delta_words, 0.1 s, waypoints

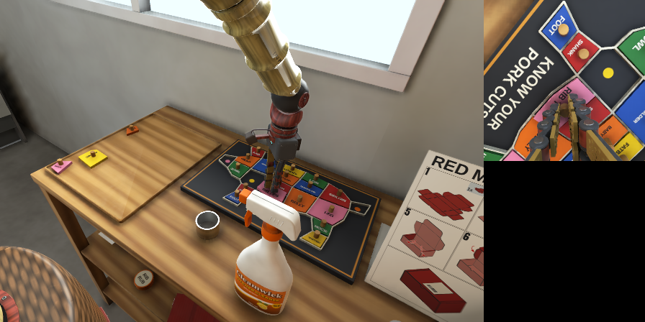R 121 533 564, 0 100 0, -20 0 98, 10. Base. Camera 1450, 4 63 78, 100 -6 0

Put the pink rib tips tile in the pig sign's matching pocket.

R down 4 ccw 1 close 10 B499500500
